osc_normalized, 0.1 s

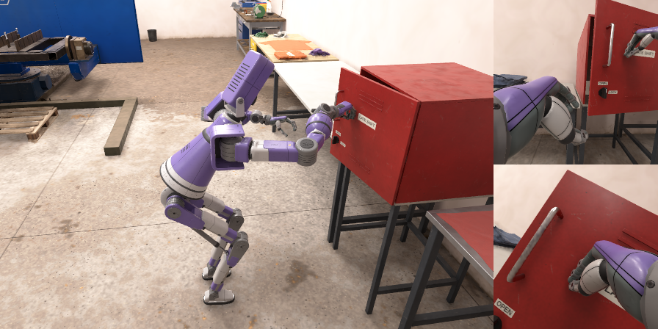R 716 63 1060, 60 31 -74, 68 28 68, 0, tips 15 41 125, 21 51 126, 4 49 125, -12 51 122. L 485 306 883, 51 -60 -62, -85 -23 -47, 47, tips 15 -16 124, 21 -78 125, 4 -78 125, -12 -78 122. Base. Camera -46 -1531 1742, 13 86 -50, 99 -15 0

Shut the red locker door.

[0.035, 0.007, -0.001, -0.003, -0.011, -0.010, 1.00, 0.000, 0.000, 0.000, 0.000, 0.000, 0.000, 0.000, 0.000, 0.000, 0.000, 0.000, 0.000, 0.000, 0.000, 0.000, 0.000, 0.000, 0.000, 0.03, 0.000, 0.000, 0.000, 0.000, 0.000, 0.000, 0.000, 0.000, 0.000, 0.000, 0.000, 0.000, 0.000, 0.000, 0.000]
